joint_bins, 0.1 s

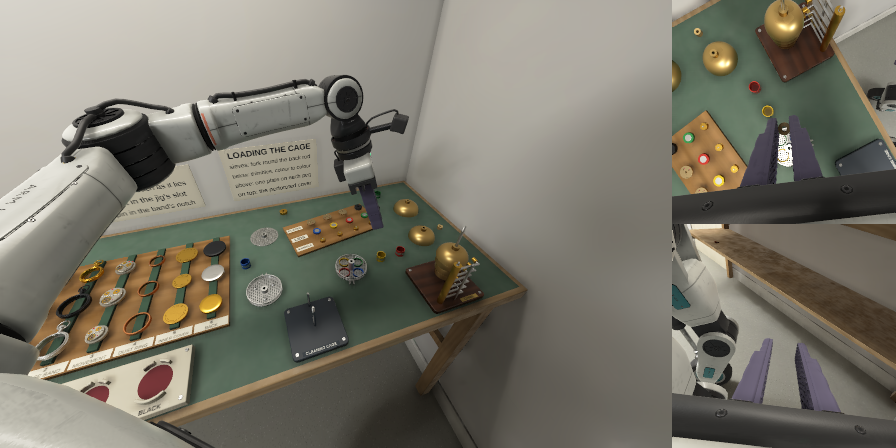R joints -12 58 -43 95 -44 41 -124, 244 -161 702, 13 88 -46, 99 -14 0, 30. L joints 97 31 -88 78 103 -79 157, 568 96 1031, 11 -31 -94, -94 -34 0, 15. Torso joints 382. Base. Camera 149 31 1361, 72 28 -64, 36 -93 0

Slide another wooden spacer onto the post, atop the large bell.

128 129 128 129 128 128 128 60 130 112 127 115 128 128 135 0 127 128 128 128
